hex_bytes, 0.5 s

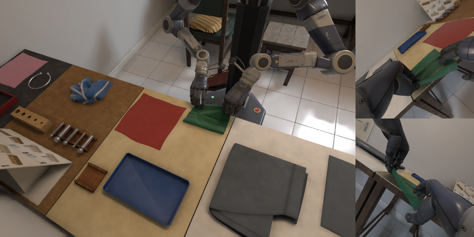R 49 802 661, -2 80 -60, -21 -59 -78, 61, tips 15 9 124, 21 85 126, 4 85 125, -12 85 122, -28 87 109. L 147 758 586, -21 97 -8, 65 20 74, 0, tips 14 -40 125, 22 -51 126, 4 -48 125, -12 -47 121, -28 -49 109. Base. Camera 800, -7 81 59, 100 9 0

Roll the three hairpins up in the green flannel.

7CF8C586470F7F580478A7FF85180C8017CD8007FF7BF80D7FF7BF8017FF7CC808800800800800800800FFF800800800800800800800800800800800800800800800800800800
